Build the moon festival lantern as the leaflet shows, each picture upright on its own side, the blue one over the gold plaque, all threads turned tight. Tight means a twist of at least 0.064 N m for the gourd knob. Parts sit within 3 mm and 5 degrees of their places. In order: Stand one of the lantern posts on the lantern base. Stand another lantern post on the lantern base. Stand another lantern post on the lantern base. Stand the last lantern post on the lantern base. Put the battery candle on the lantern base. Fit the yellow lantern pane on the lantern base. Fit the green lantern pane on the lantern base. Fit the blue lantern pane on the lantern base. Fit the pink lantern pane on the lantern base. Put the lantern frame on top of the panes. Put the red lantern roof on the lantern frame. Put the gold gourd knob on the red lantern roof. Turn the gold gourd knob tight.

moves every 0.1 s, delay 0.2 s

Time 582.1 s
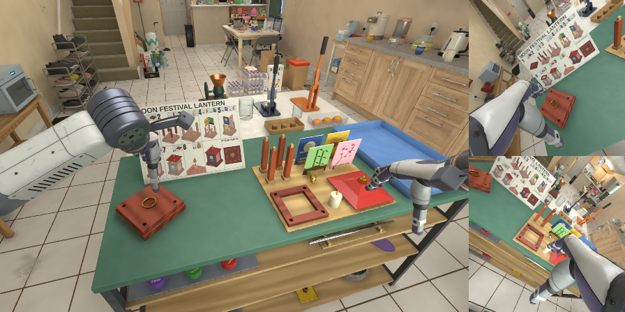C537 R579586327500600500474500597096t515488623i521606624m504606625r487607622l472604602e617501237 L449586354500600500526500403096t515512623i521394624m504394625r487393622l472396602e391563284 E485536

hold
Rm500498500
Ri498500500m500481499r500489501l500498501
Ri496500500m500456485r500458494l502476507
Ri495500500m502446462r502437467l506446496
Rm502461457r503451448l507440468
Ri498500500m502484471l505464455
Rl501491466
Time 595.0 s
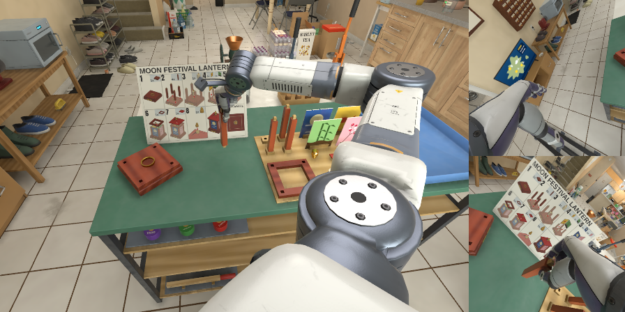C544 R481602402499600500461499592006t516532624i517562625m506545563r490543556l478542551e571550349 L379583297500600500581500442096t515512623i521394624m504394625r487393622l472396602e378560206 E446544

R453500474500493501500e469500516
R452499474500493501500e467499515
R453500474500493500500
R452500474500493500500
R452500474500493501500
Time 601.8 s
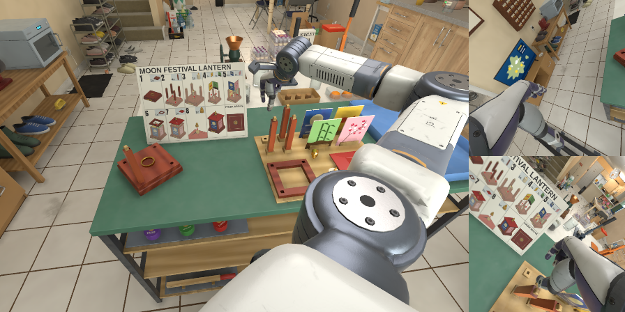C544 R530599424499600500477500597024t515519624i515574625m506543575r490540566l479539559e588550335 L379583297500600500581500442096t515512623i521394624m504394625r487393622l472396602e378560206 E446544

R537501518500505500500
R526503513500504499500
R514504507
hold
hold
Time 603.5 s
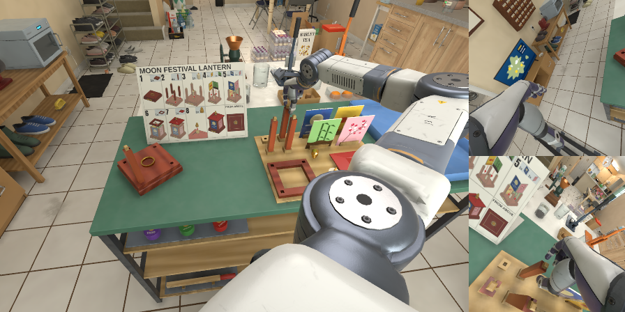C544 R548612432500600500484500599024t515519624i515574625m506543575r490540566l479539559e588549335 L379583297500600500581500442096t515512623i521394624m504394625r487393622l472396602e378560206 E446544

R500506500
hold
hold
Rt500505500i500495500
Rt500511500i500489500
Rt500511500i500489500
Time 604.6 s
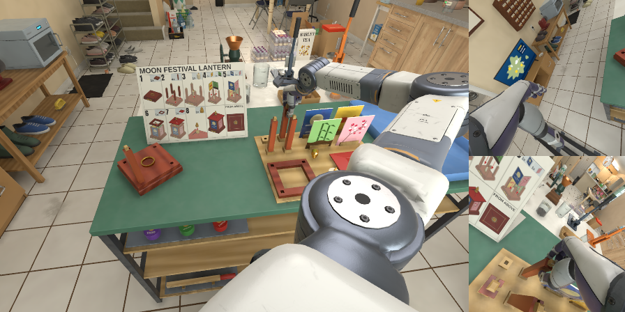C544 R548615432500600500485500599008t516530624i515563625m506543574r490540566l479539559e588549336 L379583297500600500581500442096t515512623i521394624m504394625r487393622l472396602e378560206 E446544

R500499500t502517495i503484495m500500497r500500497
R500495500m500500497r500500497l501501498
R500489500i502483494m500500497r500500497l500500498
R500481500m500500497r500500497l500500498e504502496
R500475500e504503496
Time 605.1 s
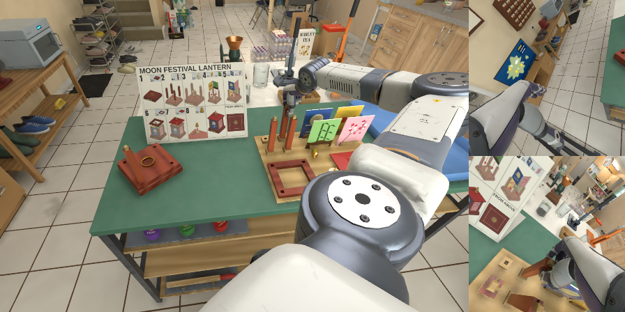C544 R548613432500600500485500599006t515532624i516561625m507543568r490540560l479540555e588549335 L379583297500600500581500442096t515512623i521394624m504394625r487393622l472396602e378560206 E446544

R500478500t502517494m500500497r500501498l500501498
R500485500
R500494499500500500500
R500498500m500501498r499501499l500501499
hold
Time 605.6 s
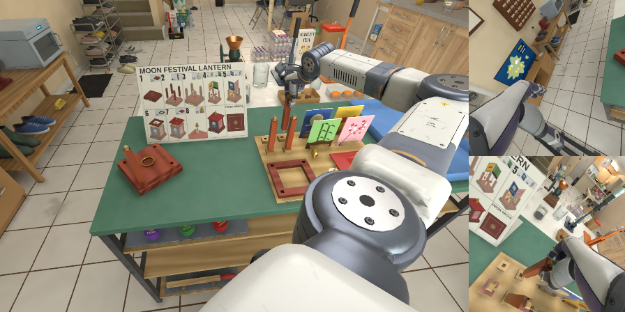C544 R548604432500600500485500599006t515532624i515561625m507543565r490541558l479540552e589550334 L379583297500600500581500442096t515512623i521394624m504394625r487393622l472396602e378560206 E446544

hold
R493498497500496500500m500501499r500501499l500501499
R484496494500491500500
R470497488500483500500
R459499484500476500500
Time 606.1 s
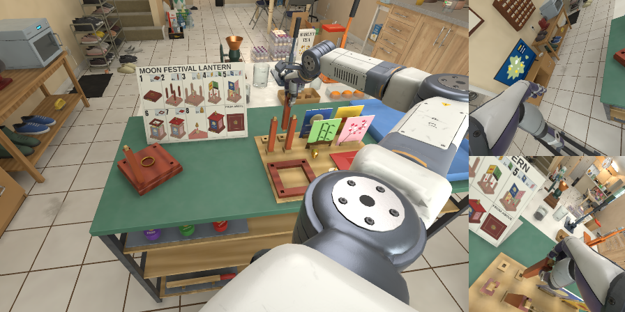C544 R546603431500600500480500598006t515532623i515561625m507545563r490542556l478542551e589550334 L379583297500600500581500442096t515512623i521394624m504394625r487393622l472396602e378560206 E446544

R452500482500472501500
R449500481500471501500
R450500480499471501500
R450500480499470501500
R450500480500471500500
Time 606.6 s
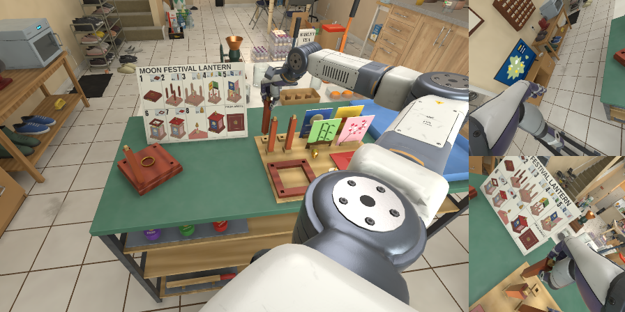C544 R522603422499600500439500579006t515532623i515561625m507545562r490542556l478542551e585550338 L379583297500600500581500442096t515512623i521394624m504394625r487393622l472396602e378560206 E446544

R450500481500471500500
R449499481499470501500
R450500481499471501500
R450500481500471501500
R449500480500470500500
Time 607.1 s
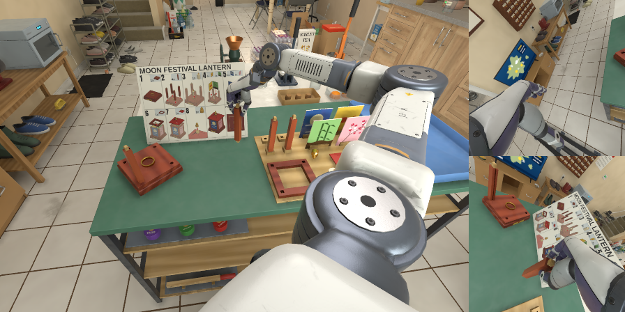C544 R495603412499600499406500535006t515532623i515561625m507545562r490542556l478542551e573550348 L379583297500600500581500442096t515512623i521394624m504394625r487393622l472396602e378560206 E446544

R450500480499471500500e459497520 Le500501500
R449500480499471500500e454496519
R449499481500471501500
R450500480500470500500
R451500481499471500500
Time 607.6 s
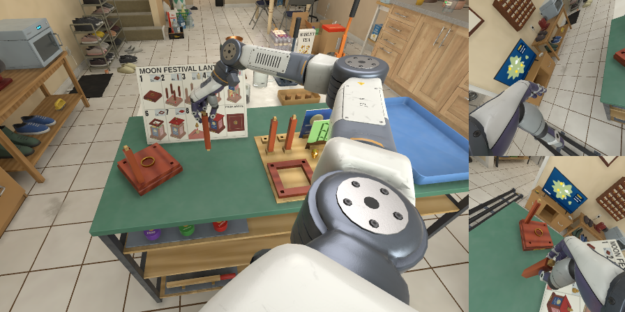C544 R468603401500600498402500481006t515532623i515561625m507545562r490542556l478542551e550550359 L379583297500600500581500442096t515512623i521394624m504394625r487393622l472396602e378561206 E446544

R451500481499472500500
R460503484500477500500
R470505488500483500500e459500500
R484507494500490500500
R494506498
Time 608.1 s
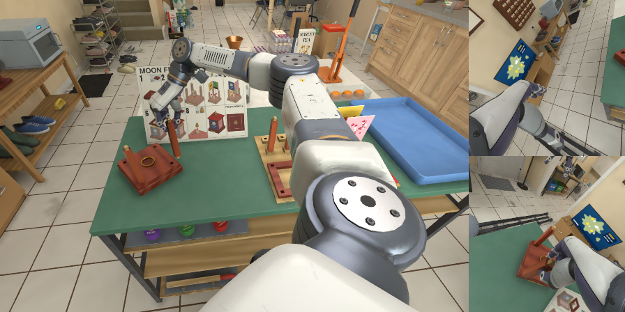C544 R444604392501600497422499437006t515532623i515561625m507545562r490542556l478542551e522551362 L379583297500600500581500442096t515512623i521394624m504394625r487393622l472396602e379561206 E446544

hold
hold
hold
R500500500
hold
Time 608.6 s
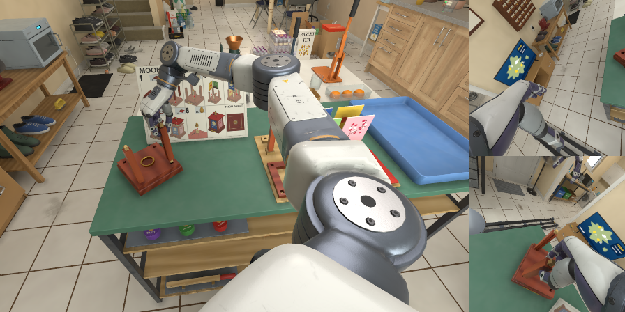C544 R441606391501600497426499432006t515532623i515561625m507545562r490542556l478542551e519551362 L379582297500600500581500442096t515512623i521394624m504394625r487393622l472396602e378560206 E446544

hold
R501501500500499500500
R501503500
R500504500501499501500
R500506500
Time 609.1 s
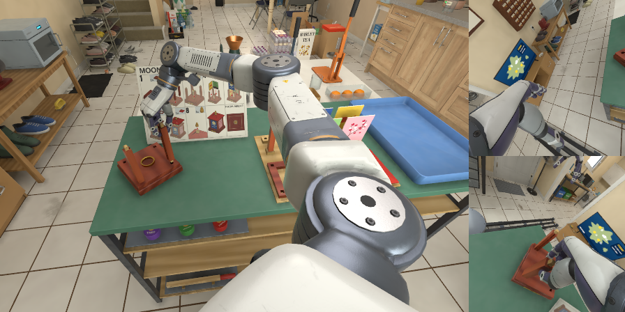C544 R441606391501600497427499432006t515532623i515561625m507545562r490542556l478542551e519551362 L379583297500600500581500442096t515512623i521394624m504394625r487393622l472396602e378560206 E446544

R501508500500500500500
R501510500
R500509500
R499506500
R500503500
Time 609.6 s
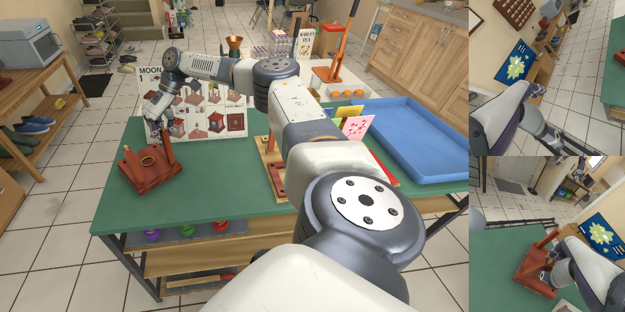C544 R441610391500600498427499432006t515532623i515561625m507545562r490542556l478542551e519553362 L379583297500600500581500442096t515512623i521394624m504394625r487393622l472396602e378560206 E446544

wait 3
Rt502513496i502487496r500501500
Rt501504499i501496499
Rt500499500i500501500r500499500
Rt500497500i500503500r500499500
Rt500495500i500505500
Rt500491500i500509500m500499505r500499504l500498504
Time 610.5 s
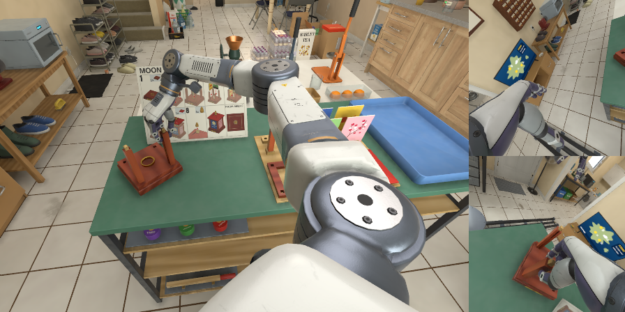C544 R441611391500600498427499431011t515529624i515564625m507545562r490542556l478542551e519554362 L379583297500600500581500442096t515512623i521394624m504394625r487393622l472396602e378560206 E446544

Rm500499506l500499503
Rm500500506r500499507l501498505
R499498500m499500506l501500503
R499492500t500500501m499499505r500500504l500500503
R500483500t500498501i500502500m500499504r500500502l500500502
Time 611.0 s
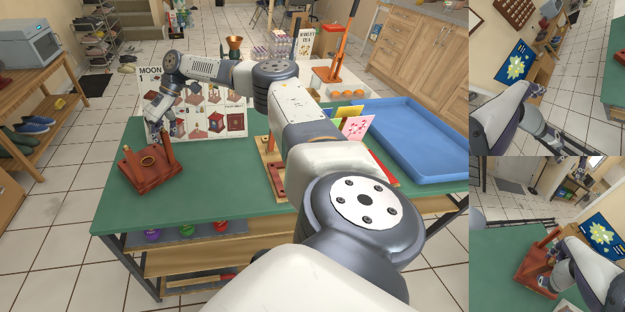C544 R441611391500600498427499432022t515521624i515572625m506544570r490540563l479540556e519554362 L379583297500600500581500442096t515512623i521394624m504394625r487393622l472396602e378560206 E446544

R501470500r500500502
R502461500l500500501
R510467502501502501500l500500501e513484501
R521479505502504501500
R537490508503506502500
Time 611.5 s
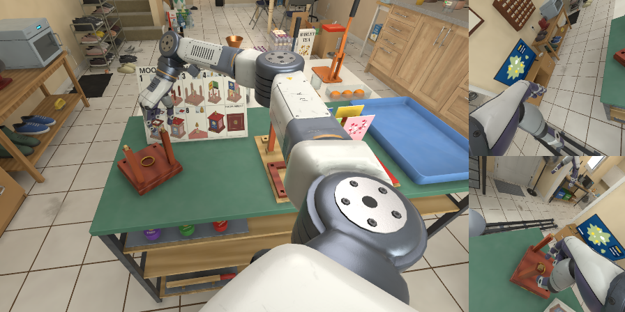C544 R443596391500600499426499432024t515520625i515574625m506543574r490540566l478540558e522548362 L379583297500600500581500442096t515512623i521394624m504394625r487393622l472396602e378560206 E446544

R548497510503507503500l501499501
R554500512504508504500
R554500511504508503500
R554500511505509503500
R554500511505509503500
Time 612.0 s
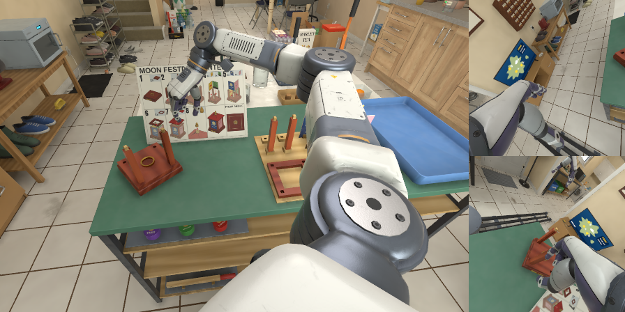C544 R470594397495600507417499444025t515519625i515574625m506543574r490540566l479539560e549548359 L379583297500600500581500442096t515512623i521394624m504394625r487393622l472396602e378560206 E446544

R555500512505508503500
R553500511504508503500
R554501511504509502500
R554500512505509502500
R554500512506508502500
